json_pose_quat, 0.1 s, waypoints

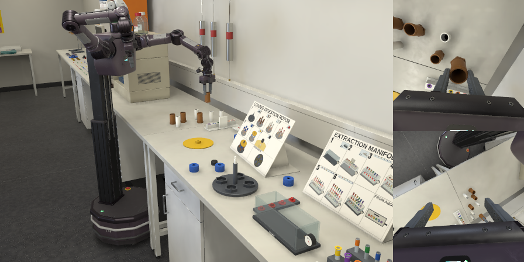R 351 -324 495, -7 39 -92, -44 82 38, 110. L 612 221 197, 0 0 -100, 51 86 0, 36. Base. Camera 1477 -2276 810, -34 88 -32, 94 35 -2
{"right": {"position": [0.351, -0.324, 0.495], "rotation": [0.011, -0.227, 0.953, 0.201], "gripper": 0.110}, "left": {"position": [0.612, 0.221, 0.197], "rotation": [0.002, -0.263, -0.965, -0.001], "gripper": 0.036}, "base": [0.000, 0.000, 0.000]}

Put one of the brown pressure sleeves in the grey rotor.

{"right": {"position": [0.340, -0.309, 0.484], "rotation": [0.038, -0.320, 0.903, 0.284]}, "left": {"rotation": [0.001, -0.263, -0.965, 0.000], "gripper": 0.000}}
